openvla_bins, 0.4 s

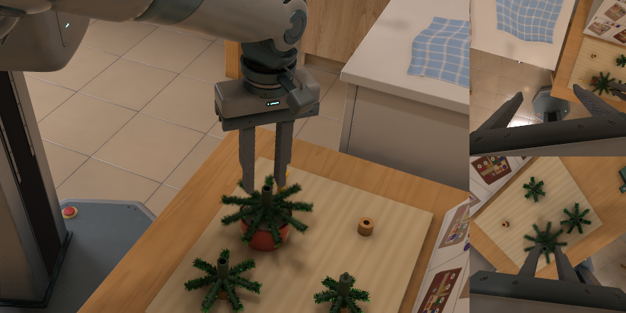R 42 33 861, 1 76 65, -96 18 -20, 36. L 160 -313 965, 0 76 66, -6 65 -75, 128. Base. Camera 726, 0 -76 -65

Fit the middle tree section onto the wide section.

108 153 103 129 171 165 72 128 128 128 128 128 128 255 128 128 128
